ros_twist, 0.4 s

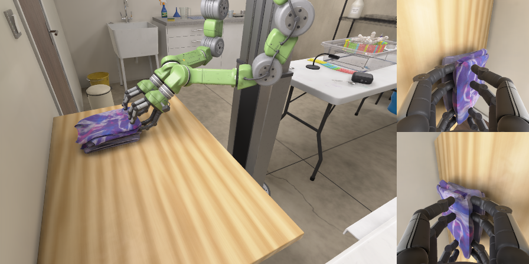R 506 -78 73, 79 1 -61, -61 -1 -79, 28, tips 18 -22 147, 18 22 147, -18 23 147, -18 -22 147. L 503 43 73, 79 2 -62, 62 1 79, 29, tips 18 22 147, 18 -23 147, -18 -23 146, -18 22 146. Base. Camera 601 787 518, -36 -74 -57, -90 43 1

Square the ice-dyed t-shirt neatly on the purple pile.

right_twist: {linear: {x: -0.025, y: 0.000, z: 0.006}, angular: {x: 0.00, y: 0.04, z: 0.00}}
right_gripper: {position: 0.038}
right_thumb: {thumb_x: 0.000, thumb_y: -0.010, thumb_z: 0.000}
right_index: {index_x: 0.000, index_y: 0.009, index_z: 0.000}
right_middle: {middle_x: 0.000, middle_y: 0.008, middle_z: -0.001}
right_ring: {ring_x: 0.000, ring_y: -0.009, ring_z: 0.000}
left_twist: {linear: {x: -0.025, y: -0.001, z: 0.009}, angular: {x: -0.01, y: 0.04, z: 0.00}}
left_gripper: {position: 0.038}
left_thumb: {thumb_x: 0.000, thumb_y: 0.009, thumb_z: 0.000}
left_index: {index_x: 0.000, index_y: -0.010, index_z: 0.000}
left_middle: {middle_x: 0.000, middle_y: -0.010, middle_z: -0.001}
left_ring: {ring_x: 0.000, ring_y: 0.008, ring_z: 0.000}
cmd_vel: {linear: {x: 0.000, y: 0.000}, angular: {z: 0.000}}
